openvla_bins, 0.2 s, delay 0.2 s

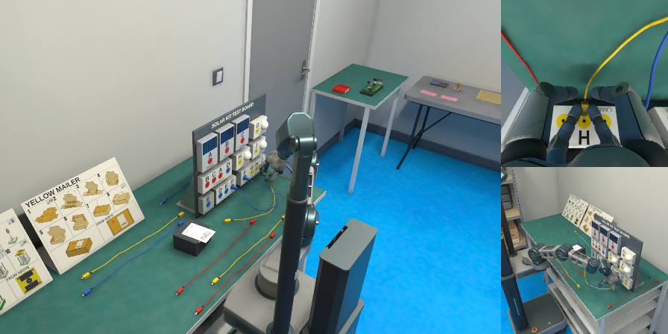R 78 34 2111, -46 57 68, -88 -20 -43, 29, tips 0 -29 158, 29 0 158, 0 19 159, -18 0 159. Base. Camera 1214, 4 -84 -53

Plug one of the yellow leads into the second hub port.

128 128 128 128 128 128 22 128 128 128 128 128 128 128 128 128 128 128 128 128 128 128
